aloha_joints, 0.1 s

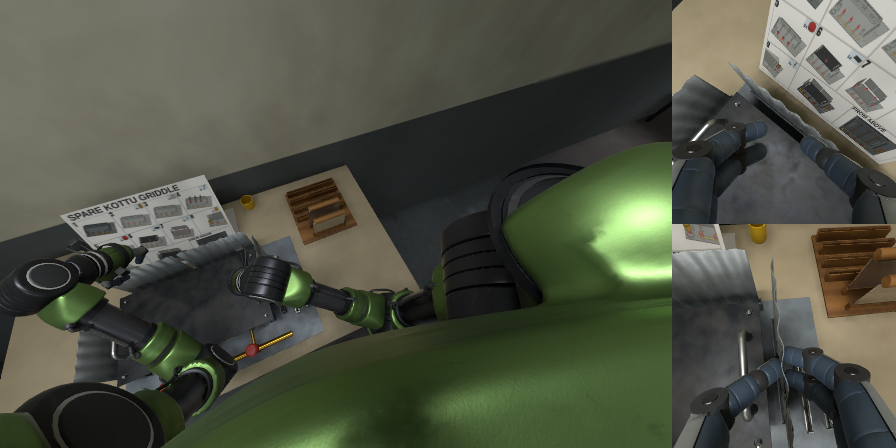R joints -58 -1 131 -3 -86 137, 362 97 214, 50 -11 -86, -4 -99 10, 0, tips 0 -8 144, 12 7 146, -12 6 146. L joints 32 7 131 37 -108 104, 482 414 257, 32 30 -90, 57 -82 -7, 30, tips 0 24 145, 12 -23 147, -12 -22 147. Torso joints 657. Base. Camera 93 -23 845, 44 -19 -88, -39 -92 0
[0.564, 0.131, 2.288, 0.651, -1.890, 1.812, 0.23, 0.000, 0.024, 0.145, 0.012, -0.023, 0.147, -0.012, -0.022, 0.147, -1.020, -0.020, 2.286, -0.056, -1.506, 2.395, 0.00, 0.000, -0.008, 0.144, 0.012, 0.007, 0.146, -0.012, 0.006, 0.146, 0.657, 0.000, 0.000, 0.000]

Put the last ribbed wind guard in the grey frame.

[0.564, 0.131, 2.288, 0.651, -1.890, 1.811, 0.23, 0.000, 0.023, 0.146, 0.012, -0.023, 0.147, -0.012, -0.022, 0.146, -1.021, -0.030, 2.273, -0.057, -1.483, 2.397, 0.00, 0.000, 0.015, 0.131, 0.012, -0.014, 0.134, -0.012, -0.019, 0.131, 0.657, 0.000, 0.000, 0.000]
